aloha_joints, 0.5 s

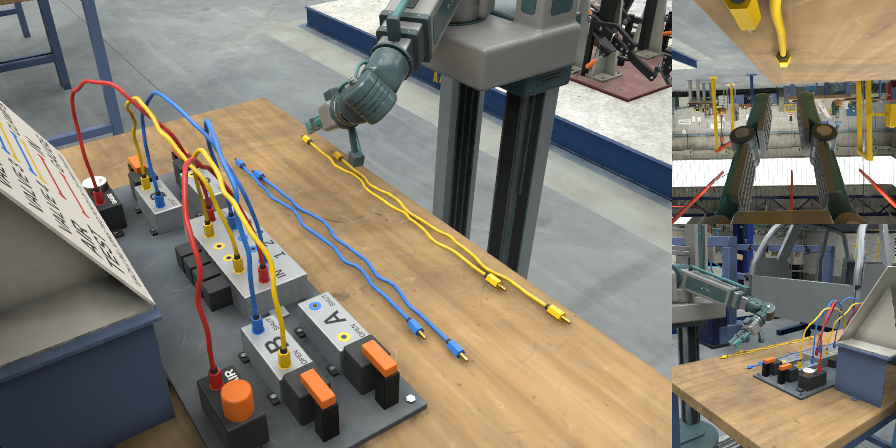R joints -33 73 19 17 -46 -107 -56, 444 68 64, -2 -84 -55, 100 -3 0, 21. Torso joints 700. Camera 1053 1131 633, -43 -71 -55, -85 53 -3
[-0.574, 1.280, 0.019, 0.017, -0.808, -1.869, -0.974, 0.22, 0.700]

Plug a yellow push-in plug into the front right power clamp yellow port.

[-0.496, 1.174, 0.017, 0.016, -0.843, -1.763, -0.944, 0.22, 0.700]
